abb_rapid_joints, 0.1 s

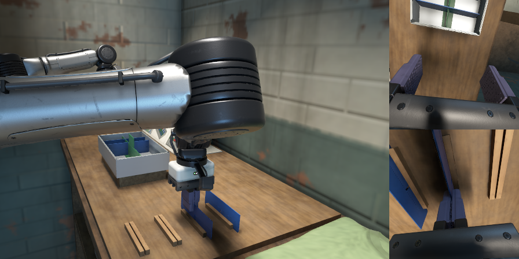R joints 105 54 -125 103 -86 67 162, 508 -331 857, 0 0 -100, -89 45 0, 1. L joints 90 14 -69 32 92 -104 -97, 700 183 1010, -16 -30 -94, -89 46 0, 94. Torso joints 253. Camera -11 -694 1203, 80 55 -26, 58 -82 3
T_ROB_R: MoveAbsJ [105.5,53.9,-125.0,103.2,-85.8,66.6,162.4], vmax, fine, tool0;
T_ROB_R: g_MoveTo 0.6;
T_ROB_L: MoveAbsJ [89.7,13.8,-68.6,31.5,91.7,-104.2,-97.0], vmax, fine, tool0;
T_ROB_L: g_MoveTo 94.0;
Set_torso [253.5];

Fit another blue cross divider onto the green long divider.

T_ROB_R: MoveAbsJ [108.9,54.7,-123.4,104.2,-83.5,70.7,161.4], vmax, fine, tool0;
T_ROB_R: g_MoveTo 0.0;
